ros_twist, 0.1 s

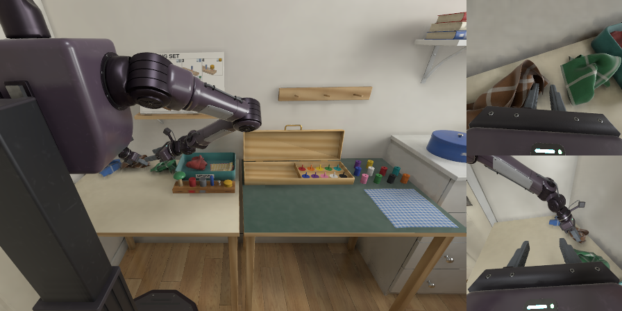R 452 -12 1005, 21 92 -34, 98 -20 7, 61. L 670 143 833, 48 -44 -76, -52 -84 15, 22. Base. Camera -435 -421 1482, 88 2 -48, 1 -100 -2

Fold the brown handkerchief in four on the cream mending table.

right_twist: {linear: {x: -0.004, y: 0.000, z: 0.002}, angular: {x: 0.00, y: 0.00, z: 0.00}}
right_gripper: {position: 0.061}
left_twist: {linear: {x: -0.001, y: 0.005, z: -0.002}, angular: {x: 0.00, y: 0.00, z: 0.00}}
left_gripper: {position: 0.022}
cmd_vel: {linear: {x: 0.000, y: 0.000}, angular: {z: 0.00}}
